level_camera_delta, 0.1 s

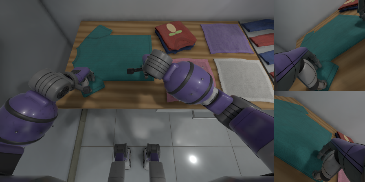R 45 464 310, 0 100 0, 0 0 100, 38, tips 15 22 124, 21 73 125, 4 75 125, -12 76 122. L -216 464 242, 0 100 0, 0 0 -100, 39, tips 15 -20 124, 21 -73 125, 4 -74 125, -12 -76 122. Base. Head 0 66. Camera 1262, 0 91 41, 100 0 0

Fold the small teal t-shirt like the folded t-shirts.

R500502500500500500505t500497501i500502500m500500500r500500500 L500503500500500500504t500502500i500498500m500498500r500500500 B500500500
